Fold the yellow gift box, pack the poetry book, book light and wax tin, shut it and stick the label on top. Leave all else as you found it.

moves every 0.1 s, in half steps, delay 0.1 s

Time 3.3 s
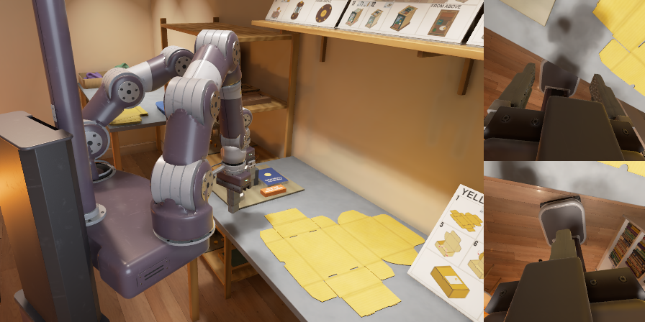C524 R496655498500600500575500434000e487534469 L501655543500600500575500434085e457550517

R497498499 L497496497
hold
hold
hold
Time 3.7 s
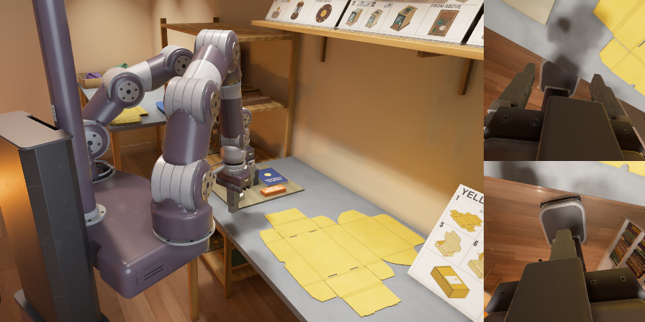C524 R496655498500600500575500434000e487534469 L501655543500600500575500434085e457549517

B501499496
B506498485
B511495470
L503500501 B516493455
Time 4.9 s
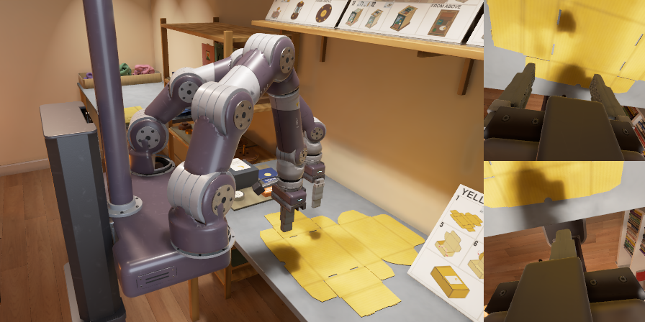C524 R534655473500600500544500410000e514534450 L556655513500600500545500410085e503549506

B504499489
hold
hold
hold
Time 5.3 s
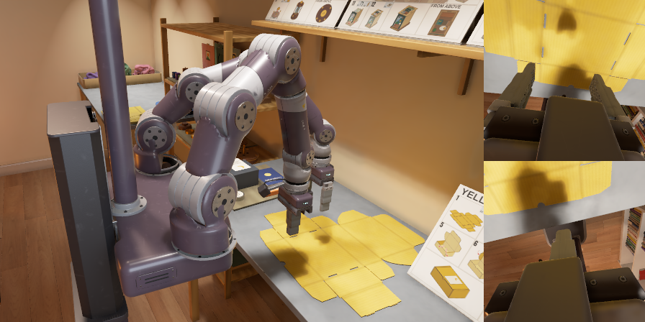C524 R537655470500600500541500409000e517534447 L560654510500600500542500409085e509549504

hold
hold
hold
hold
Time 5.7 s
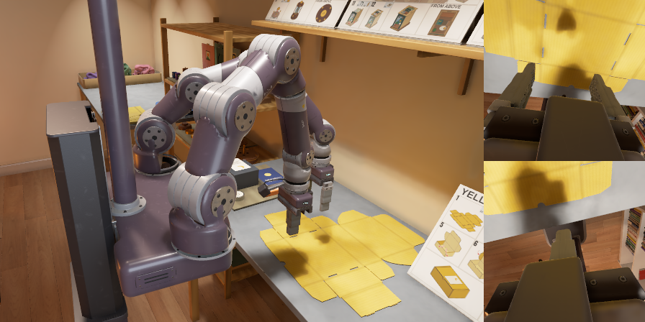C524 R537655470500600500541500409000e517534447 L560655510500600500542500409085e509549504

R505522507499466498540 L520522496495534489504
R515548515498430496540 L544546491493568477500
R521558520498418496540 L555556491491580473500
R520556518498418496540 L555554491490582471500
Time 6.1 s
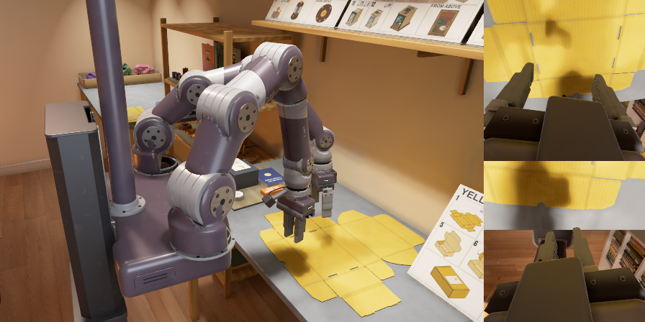C524 R539662473501600500569499428039e519539451 L566661509509599494510493401089e511553505

R518554517498418496540 L553554491490582471500
R518554517498418496500 L552552490492580471500
R518554517496420495500 L552552490490580470500
R517556515492420497500 L550556490490580470500
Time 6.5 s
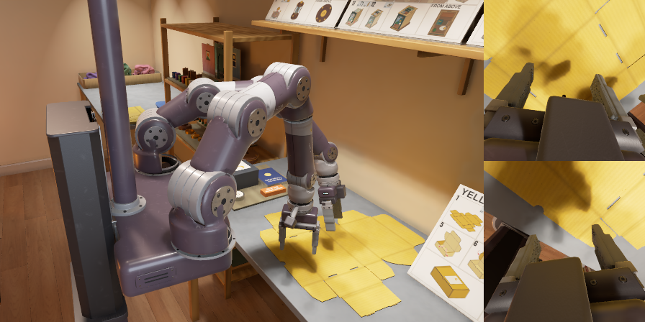C524 R544674477503600499598496482080e525550457 L578673506520595477449490415089e516568510

R510558509490420496500 L533564495490580471500
R503558503489424494500 L514566497490576471500
R498544501493454494500 L503552497494546481500
R498530501498484494500 L499534498
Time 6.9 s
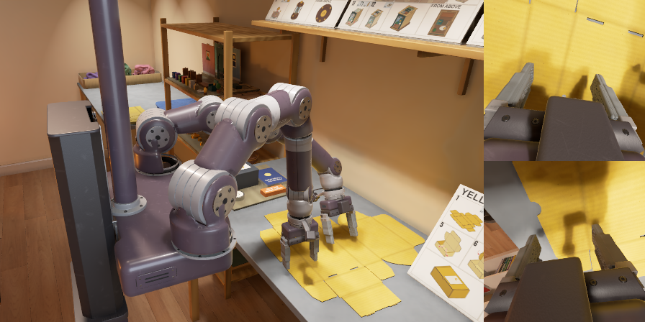C524 R546687478507600495592495538080e528562463 L584687505519589458410498457089e519592515

R499524498499498498500 L497524499
R499522498 L497522499499500498500
R500514500 L500514500
R500506500499500498500
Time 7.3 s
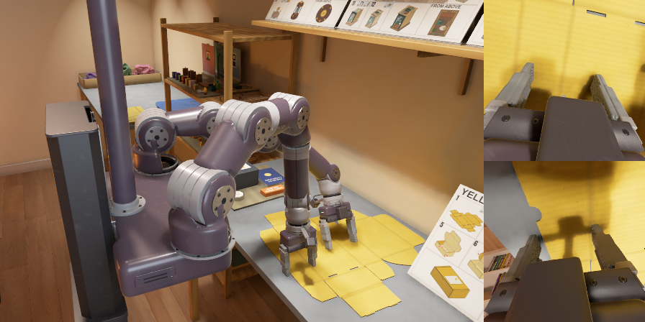C524 R545692478509599494591494541079e528568465 L584691505519588457409500459090e519600516

hold
hold
R501504497 L499518498
R504500498502502499500 L499520498
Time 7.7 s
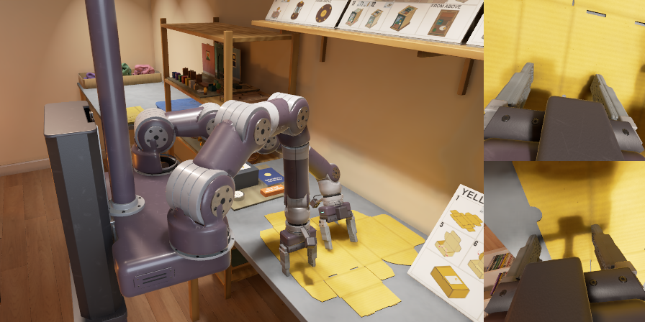C524 R545692478509599494591495541079e528569465 L584691505519588457409500459090e519601516

R514500503504500500500 L497522497
R525498509 L495522498
R522498506502500499500 L494522496
R510498504502500499500
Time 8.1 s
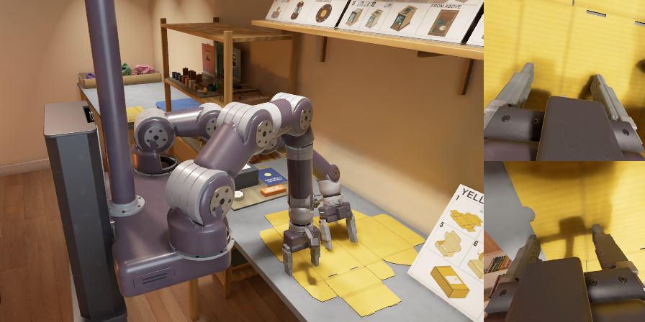C524 R548692479508600496591495541081e530569465 L584691505520588456409500459089e519601516

R509496505
R509492505
R509482505
R509474507504500498500
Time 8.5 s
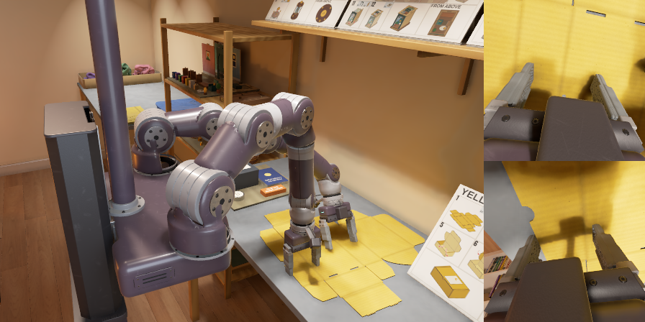C524 R548691479507600496591495541082e531568464 L585691505520588457409500459089e519601516

R514468507506500500500
R514466507506500500500
R499476498502500499500
R479498480495502498500
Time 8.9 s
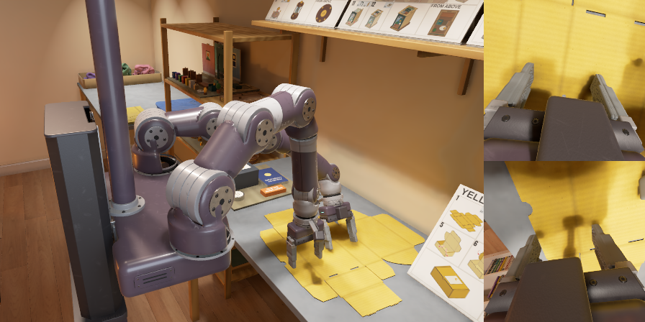C524 R550685480507600499591494541080e531563463 L585691505520588457409500458089e519601516

R481524480494502496500
R494544485495500498500
R510534494
R522510502
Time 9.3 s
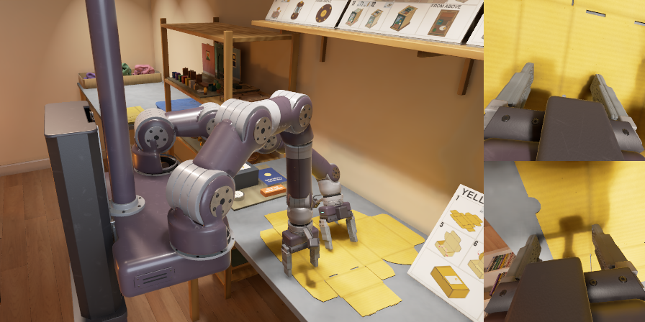C524 R547691476509599495591494541080e529567463 L585691505520588457409500458089e519601516

R519494503503500501500
R508488503
R509474507504500500500
R510464504504500500500
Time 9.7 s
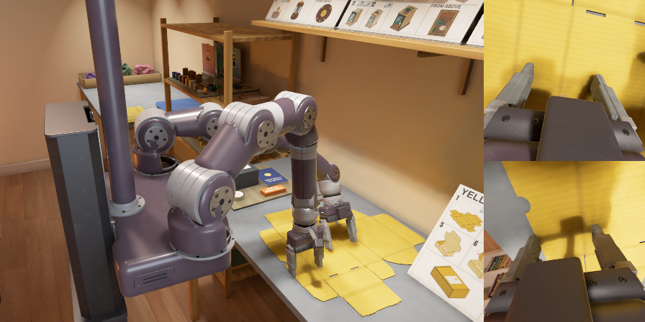C524 R550690477508600496591494541080e532567463 L585691505520588457409500458089e519601516

R519460503507500501500
R525460503510500503500
R538462504
R554466504501500502500
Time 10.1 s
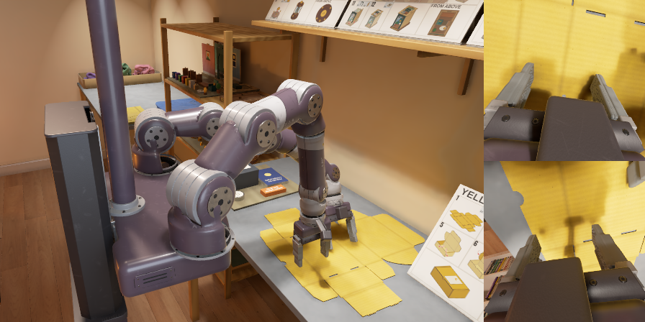C524 R555681478507600502591493541080e534560459 L585691505520588457409500458089e519601516

R565478512
R571490521
R565504521
R554516521
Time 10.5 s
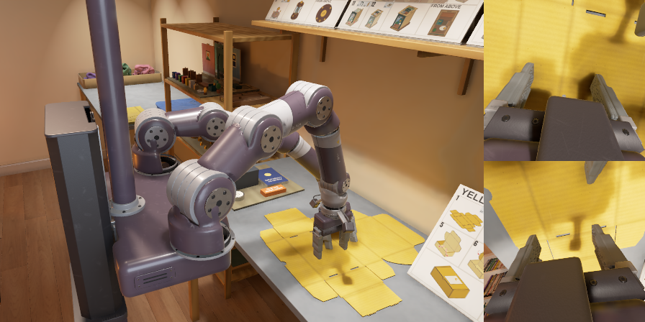C524 R569678481505600502591494541080e538560456 L585691505520588457409500458089e519601516

R542524519
R532528515
R523528510
R518528508
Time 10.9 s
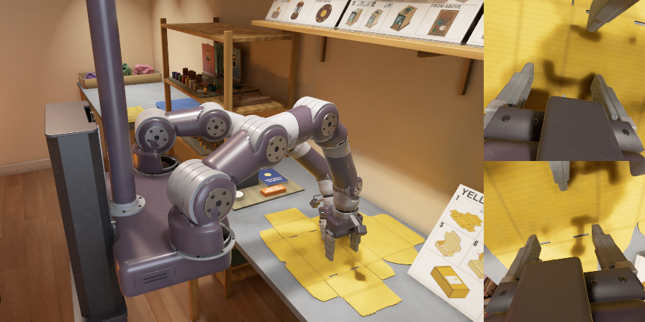C524 R578683485505600502591494541080e543569457 L585691505520588457409500458089e519600516

R513524505
R508518503
R503512501 L494522496
R502508499 L497522497
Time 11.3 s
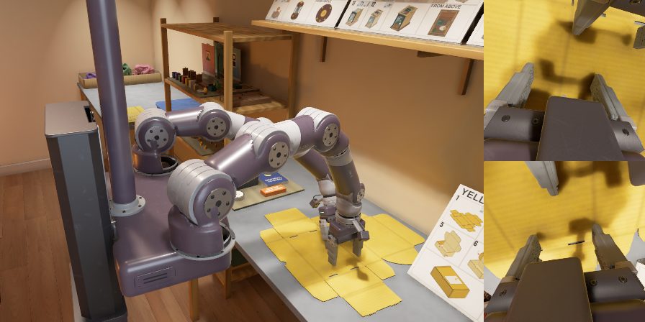C524 R580688486505600502591494541080e544575457 L585691505519588457409500458089e519600516

hold
R500502500
hold
R500496500
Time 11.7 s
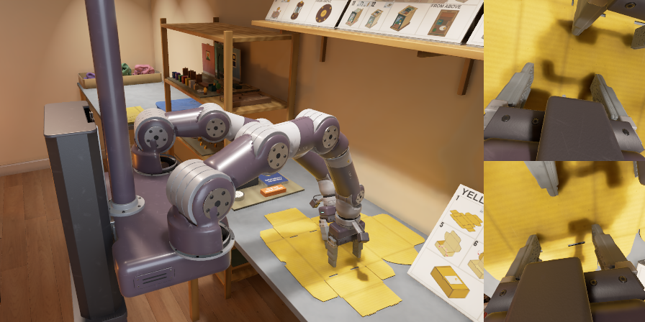C524 R580689486506600502591494541080e544576458 L585691505519588457409500458089e519601516

R495466498
R484434492500502500500
R466420481501516502500
R456422473502526504500
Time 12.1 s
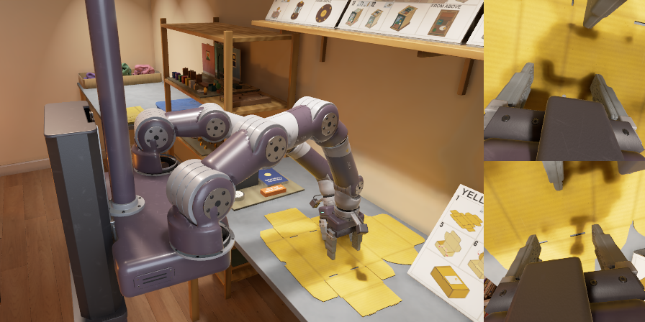C524 R578679485506600503592493539080e543569457 L585691505519588457409500458089e519601516

R469452478499520503500
R488484492
hold
hold
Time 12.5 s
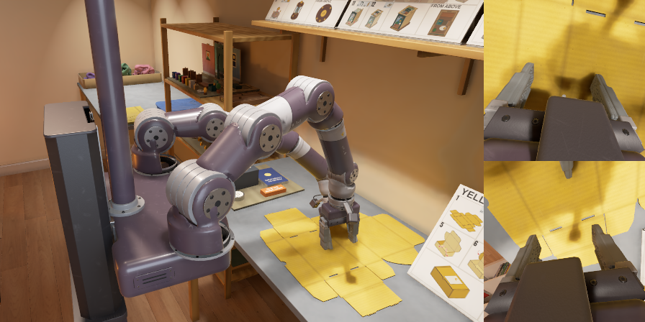C524 R572671481506600502596494528080e538557454 L585691505519588457409500458089e519601516

R500500500501500502500
R502500499
R484506498500498500500
R453518496500494500500
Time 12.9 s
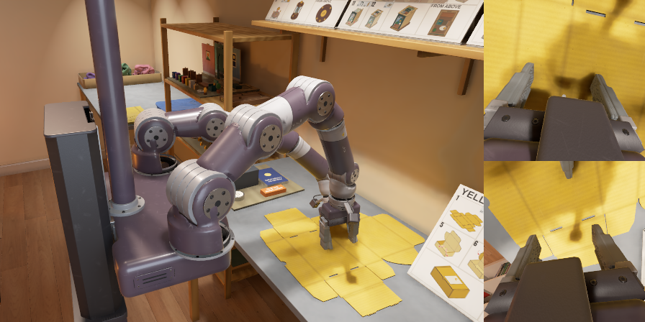C524 R572671481505600502596494528080e539557454 L585691505519588457409500458089e519601516

R430524492500490500500
R425524492500490500500
R425524492497490499500
R425526490493490499500
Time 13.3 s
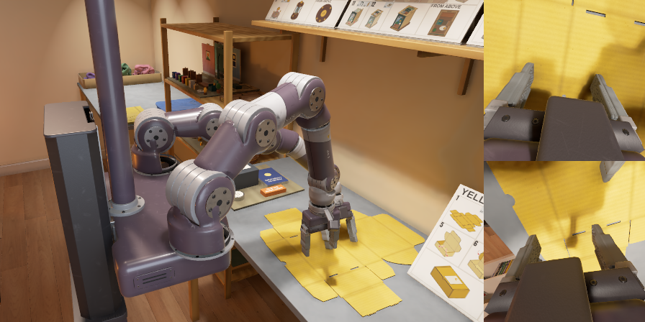C524 R557676479506600502594494534080e534555457 L585691505519588457409500458089e519601516

R439536493490492497500
R464556497490492497500
R487558499495494498500
R497544499497496499500
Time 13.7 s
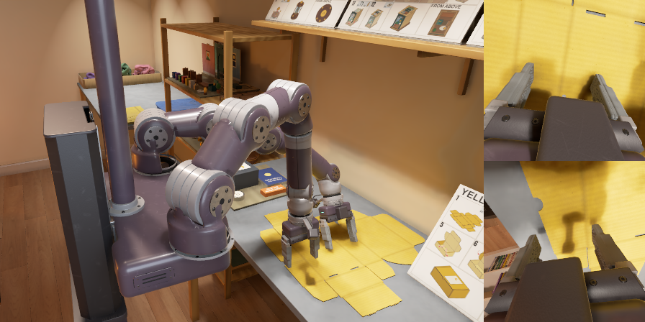C524 R546686478508600496591494541080e528560463 L585691505519588457409500458089e519601516

R502530499497498499500
R502526499
R503518501
R503510501
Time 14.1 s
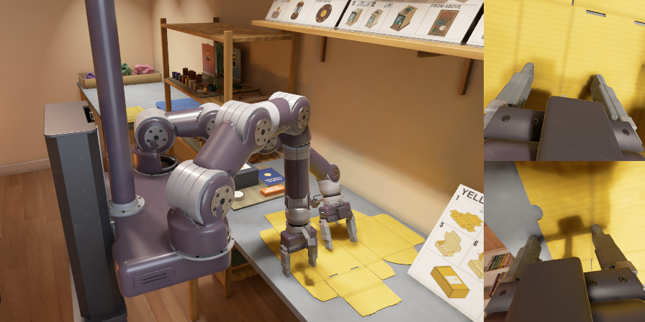C524 R546692478509599495591494542079e529568465 L585691505519588457409500458089e519601516

R503508501
hold
hold
R503504501
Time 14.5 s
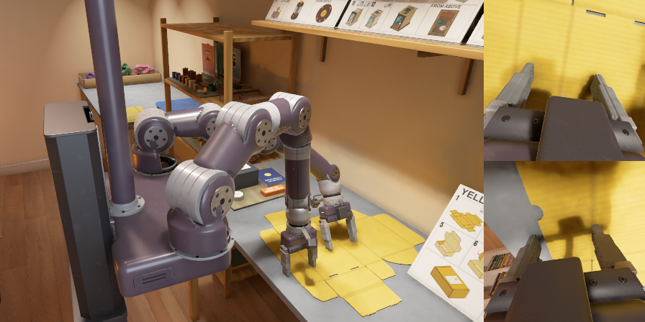C524 R546692478508600495591495542079e529568465 L585691505519588457409500458089e519601516

R505500502
R518498506501502497500
R526498511504502498500 L494522496
R521498509 L491522495
hold
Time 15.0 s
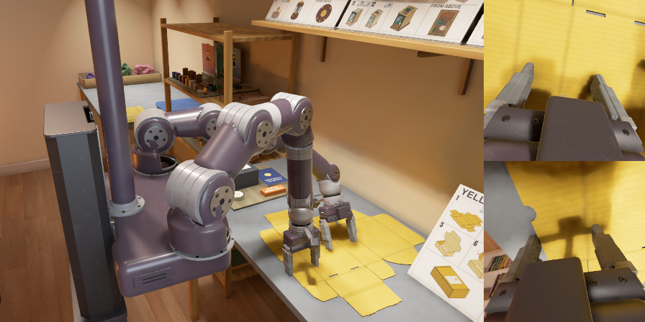C524 R548692479508600495591494541081e530569465 L585691505520588457409500458089e519601516

R509496505502500499500
R509492505 L491522495
R509484507
R511474506504498498500
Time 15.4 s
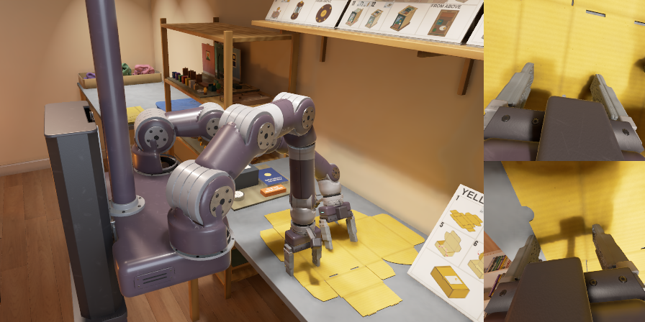C524 R548692479507600496591495541082e531568465 L585691505520588457409500458089e519601516

R514468507506498500500
R514466507506500500500
R501476497501502497500
R486494486496502495500
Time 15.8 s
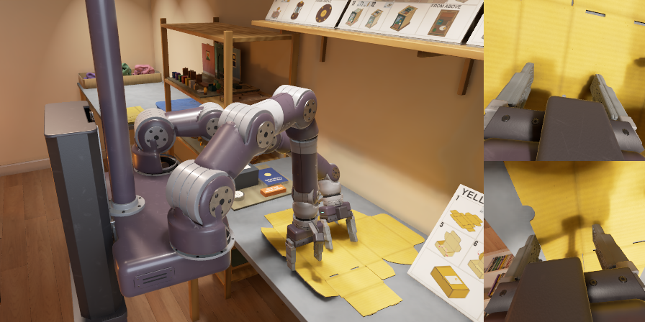C524 R549686479506600498591495542081e532563463 L585691505520588457409500458089e519601516

R482524482494500496500
R494544485495500498500e502540510
R510534494e511530506
R523510504502500499500
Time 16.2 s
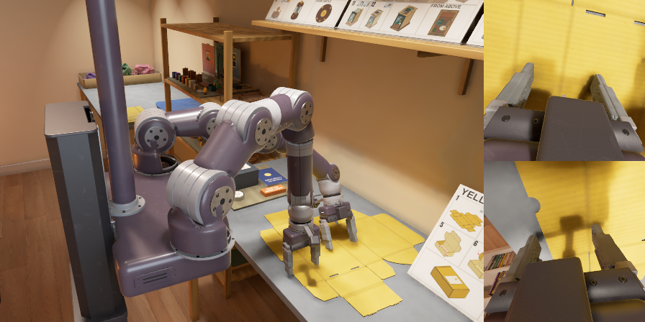C524 R547690476509599494591494541080e530566464 L585691505520588457409500458089e519601516

R517496504
R508488503503500501500
R510474504504500500500
R516464507506498500500
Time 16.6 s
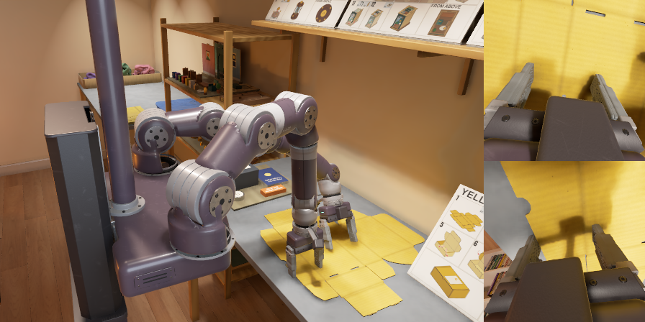C524 R550691476508600495591495541081e532567463 L585691505520588457409500458089e519601516

R523458508509498501500
R532456509512500502500
R547458509
R562462509504500500500
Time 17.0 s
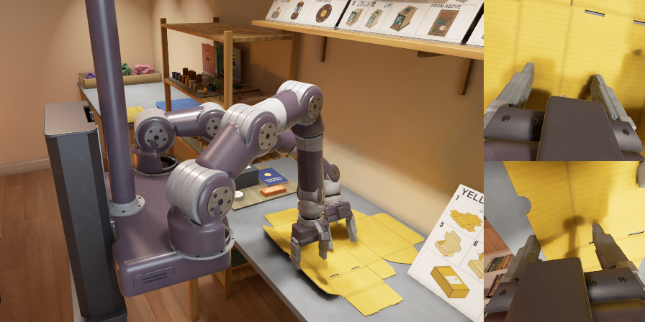C524 R553683477506600501591494541082e534560460 L585691506520588457409500458088e519601516

R576474516
R581490523501500497500
R573504524
R558516521
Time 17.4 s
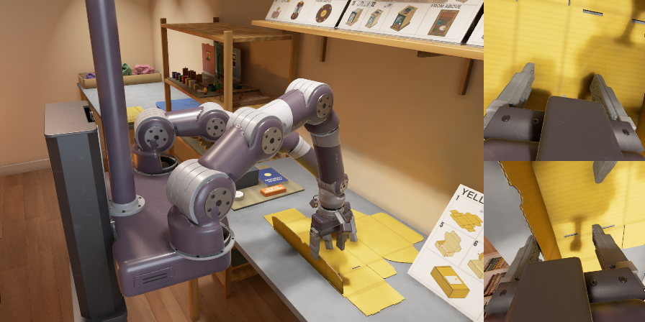C524 R567677480504600503591495541081e539559456 L585691506520588457409500458088e519601516

R547524520500500496500
R537530515
R526530511
R518530508
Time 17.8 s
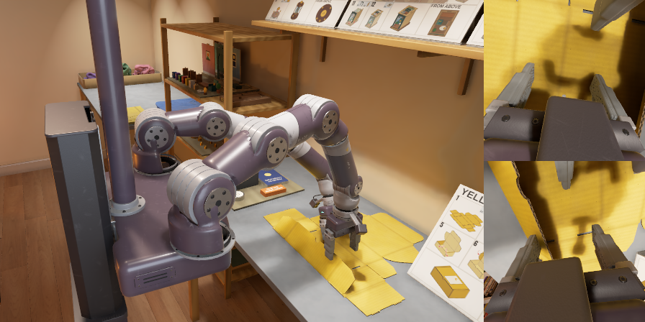C524 R578682485505600502591495542080e543569457 L585691506520588457409500458088e519600516

R516532507
R515534505
R512534504 L494522496
R512534502 L497522497
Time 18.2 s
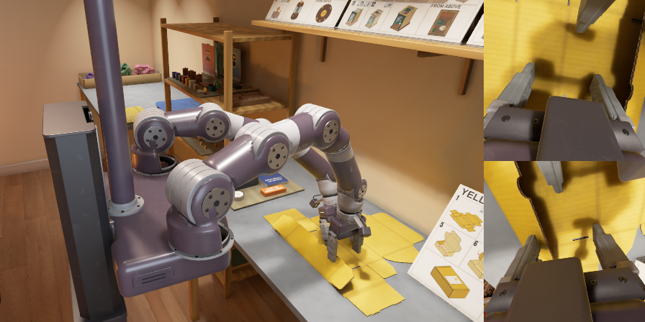C524 R579685486502600502591497542082e545574457 L585691505520588457409500458087e519601516

hold
hold
hold
R506520500
